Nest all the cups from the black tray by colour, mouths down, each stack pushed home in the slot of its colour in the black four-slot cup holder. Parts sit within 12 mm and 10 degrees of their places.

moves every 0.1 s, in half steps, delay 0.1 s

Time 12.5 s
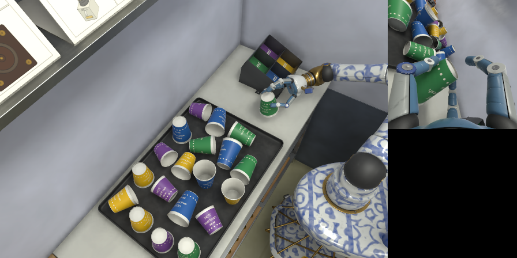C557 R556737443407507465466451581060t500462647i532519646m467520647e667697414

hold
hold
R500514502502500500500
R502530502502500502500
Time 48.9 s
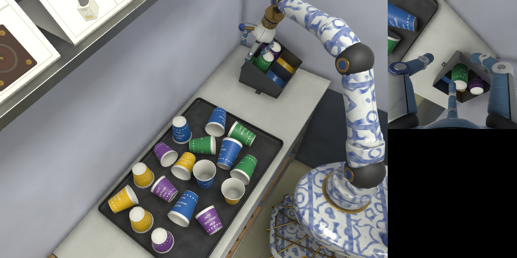C557 R537719483468594509539504592081t500451646i542524647m458524646e598660405

R333552386489448487500e391546496
R336554368489446487500e386548480
R347552353491444485500e387550466
R366548345495446484500e394548454
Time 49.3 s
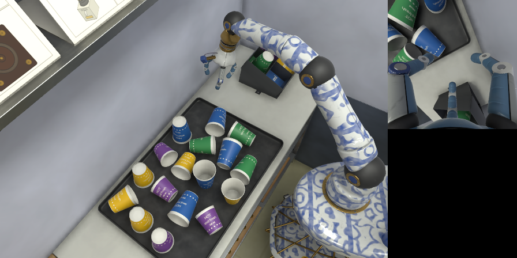C557 R502730457478597491502509600081t500451646i542524647m458524646e575670404

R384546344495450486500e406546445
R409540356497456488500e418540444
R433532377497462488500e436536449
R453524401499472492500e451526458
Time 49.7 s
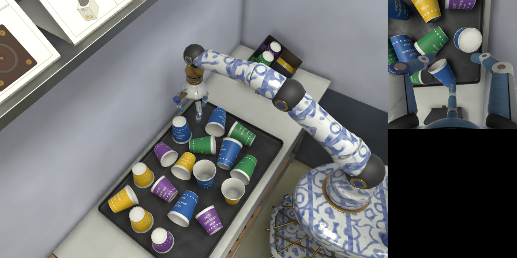C557 R480740425494598484468513594081t500451646i542524647m458524646e555679393

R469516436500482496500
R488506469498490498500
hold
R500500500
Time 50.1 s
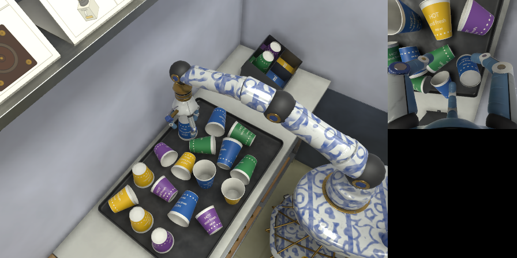C557 R475743413499599483457515589081t500451646i542524647m458524646e548684387

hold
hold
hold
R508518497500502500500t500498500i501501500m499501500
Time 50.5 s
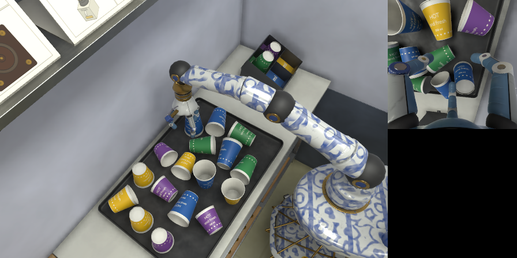C557 R475743413499598482457515589081t500451646i542524647m458524646e548684387

R516538495502504500500
R516554493t500499500
R511564491500502500500m499500500
R505572490
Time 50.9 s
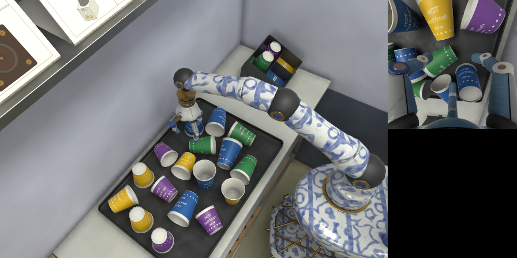C557 R478752412499599483459515590084t500450646i543525647m457525646e550680386

R503572488t500503500i498498500m502498500
R501564488t500509500i493496500m507496500
R499552490t500501500i498499500m502499500
R500538494t500505499i493496499m507496499
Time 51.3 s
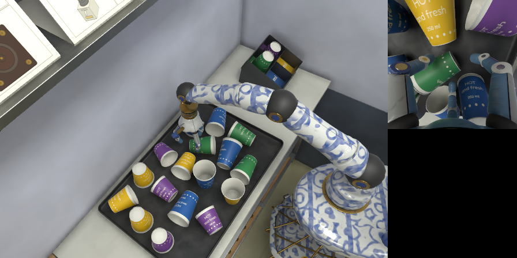C557 R478766410499598483460515590075t500455646i539523647m460523646e549681385

R500524496t500504500i497498500m503498500
R500510498i496497500m504498500
Rt500500501i499500500m500500501
Rt500502500i496498499m505497499
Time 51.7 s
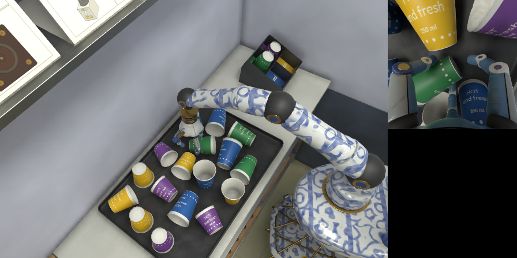C557 R478771409499598483460515590067t500458646i535520646m464521646e548683385

Rt500506499i492495498m509494498
R500494500t500509498i490494497m511493497
R502474502502498500500i492496498
R506448504506494496500t500511498i493496499m509491498
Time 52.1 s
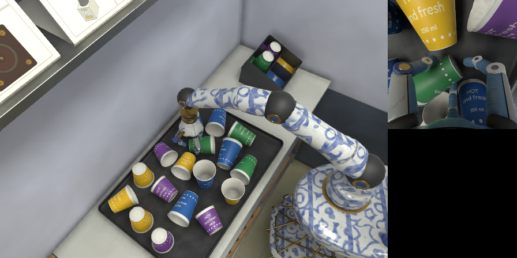C557 R478770409499599483460515590059t500459646i529516645m467521646e548683385

R521416514517480483500m508490498
R534400526528466472500t500508499i499499501m506491499
R542424529529458464500t500505499i503502501m503492499
R544458531527456460500t500503500i505503502m501493500
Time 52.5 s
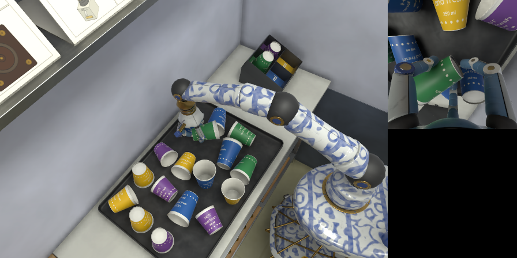C557 R483752413513599498446509583052t500461646i523513644m469521646e549679381

R545478533525458460500t500502500i506503502m500494500
R546480531525458460500t500501500i505503501m500496500
R548482531521458456500m501498500
R551486532517458453500t500501500i503502500
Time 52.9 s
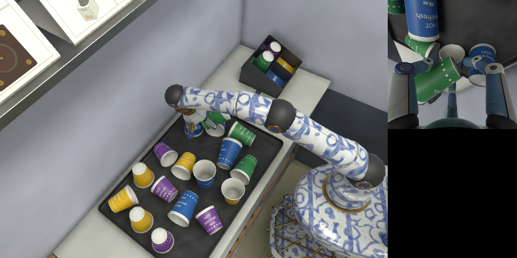C557 R494747421537590523425514565058t500460647i529517646m466519647e546680376

R553490534514458449500m501499500
R555488536514456447500
R557488538510458445500t500501500
R559486540506460441500
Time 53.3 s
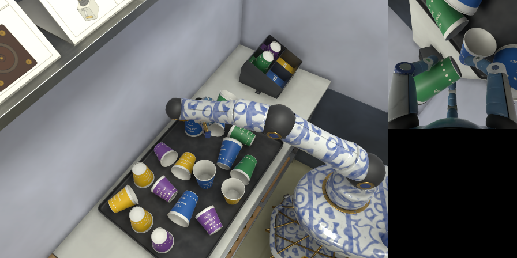C557 R506744429554570546417537542061t500460647i531518646m466519647e544680371

R561486540505460437500
R561484540503460438500
R563482541499464438500
R563478543497470436500
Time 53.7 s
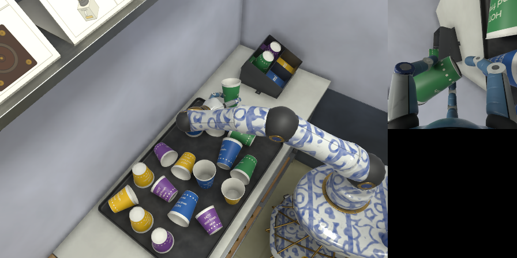C557 R519740438563543565431570520061t500460647i531518646m466519647e545678367

R561478544495472434500
R561478544495472432500
R561476544493476430500m502499499
R559474544489480431500
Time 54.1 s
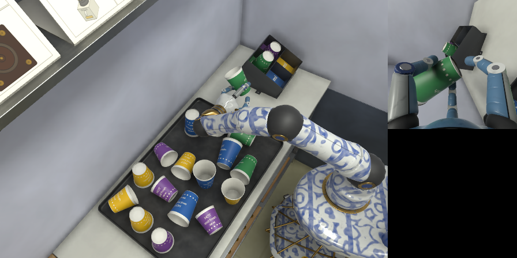C557 R532735448562515577468595507061t500460647i531518646m466520647e547675366

R559470544489482431500
R559470544489484433500t500502499
R555470544489488431500t500503499i499499500m502497500
R553468544489492429500i498499500
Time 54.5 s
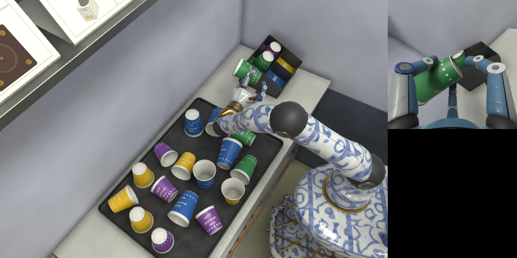C557 R544728458553493584518598497060t500460646i531518646m467520646e549672366

R553466544487492429500t500504500i497498500m504496500e515486517
R551466544485494431500t500503500i498499500
R549466544485496431500t500502500i500500501m502497499
R545466543487500431500i501501500m501497499
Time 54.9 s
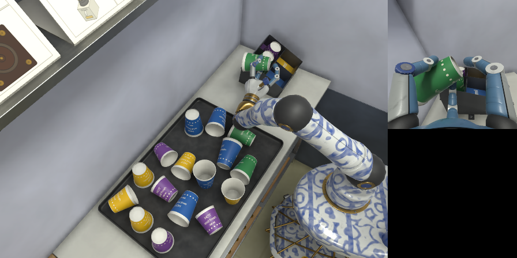C557 R554720467541477588565576490058t500461647i529517646m467520647e552669370

R545464543487502431500t500501500i502501500
R543464545485502429500m501498500
R546466557482506417500m501498500
R549470565479510409500i501501500
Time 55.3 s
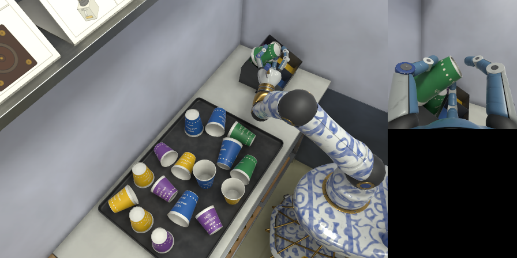C557 R563712477527469591594531483060t500460647i531518646m467520647e555667372

R532490552485508431500t500501500m501499500
R512506529491504463500
R501508512497502486500
hold
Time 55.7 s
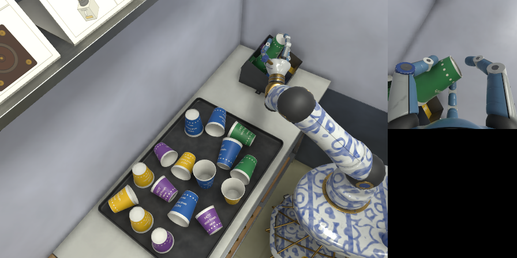C557 R569711487518468593596487477061t500460647i531518646m466520647e555668376

R500500500500500500500i501500500
hold
R498504502500498500500
R494516504504490498500
R491532509510480493500
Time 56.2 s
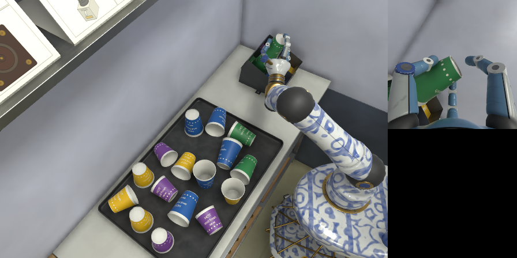C557 R569711487518468593596487477061t500460647i532518646m466520647e555669376

R485550513512478493500
R479562516508482493500e469570544
R475568518504490496500e473568540
R477566518e478562532
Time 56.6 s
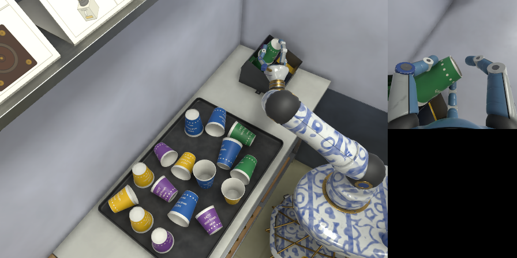C557 R565721490504461592598483489061t500460647i532518646m466520647e549681384

R479558516
R483550513500500500500t500501500
R487536509t500501500m500499500
R490524505t500499500m499500500
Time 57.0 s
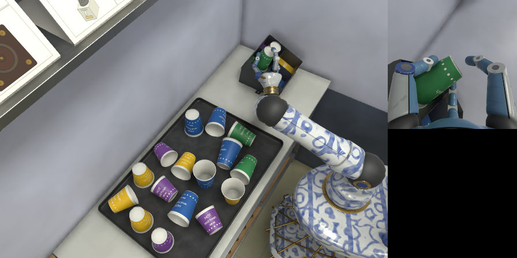C557 R561733493503460592598483490061t500460647i532518646m466520647e545692389

R494512502t500499500i501501500m499500500
R498508502t500498500i502501500m498500500
Rt500497500i503502500m498500500
Rt500494500i506504500m495502500
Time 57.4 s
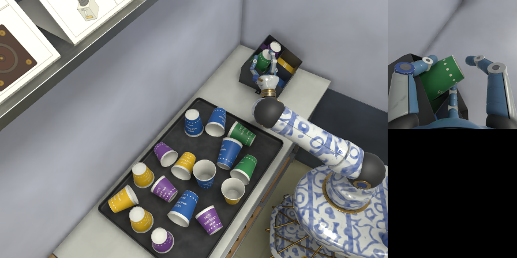C557 R559737494503460592598483490065t500458647i533519646m465522647e544696390

Rt500493499i508505500m492503499
Rt500496499m492503499
R500498500m493502499
R508480495
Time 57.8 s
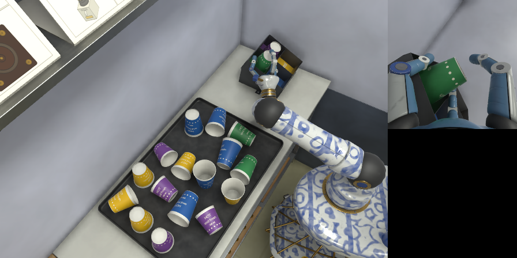C557 R559737494502461592598483490079t500452646i540523646m458525647e544696390

R515458487m498500500
R520430476500500506500m502499500
R516414467501502514500m503499500e529416462
R486428453503506534500e527422452
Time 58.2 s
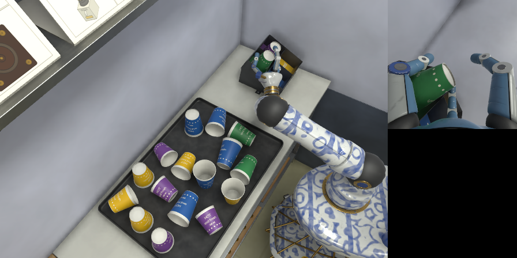C557 R561731492502461592598483490083t500452646i541524646m455525646e545688387

R450456444504508554500e516444449
R415488438503514572500e505470454
R397508437500518584500
R387520434493522591500
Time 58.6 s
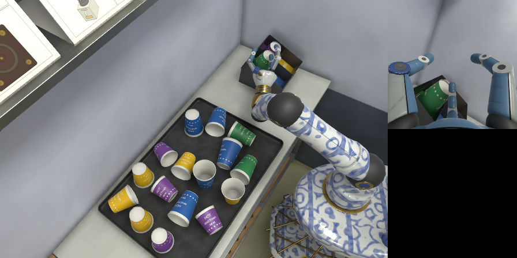C557 R554719480522464591597520485081t500452646i541524646m457525646e550675377

R387522432487524593500
R385520432481526596500
R383518430475528598500
R385520430469530601500
